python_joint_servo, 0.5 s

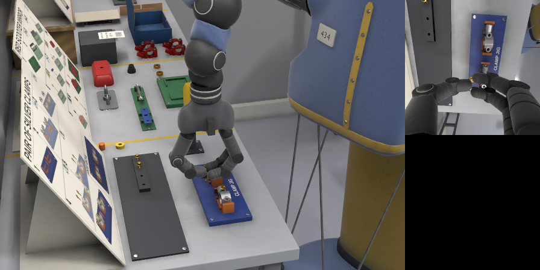R joints 124 12 -115 116 -61 22 37, 611 67 81, 0 -1 -100, -91 42 0, 0, tips 0 -12 158, 15 8 160, -15 7 159. Torso joints 515. Base. Camera 1287 977 813, -52 -70 -49, -80 60 -2
arm.servo_j([2.158, 0.216, -2.006, 2.033, -1.061, 0.386, 0.650])
arm.gripper.move(0.000)
arm.move_thumb(0.000, -0.012, 0.158)
arm.move_index(0.015, 0.008, 0.160)
arm.move_middle(-0.015, 0.007, 0.159)
torso.move(0.515)
base.move(0.000, 0.000, 0.000)

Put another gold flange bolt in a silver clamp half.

arm.servo_j([2.133, 0.141, -1.969, 2.008, -1.057, 0.378, 0.714])
arm.move_thumb(0.000, -0.011, 0.157)
arm.move_index(0.015, 0.007, 0.159)
torso.move(0.516)
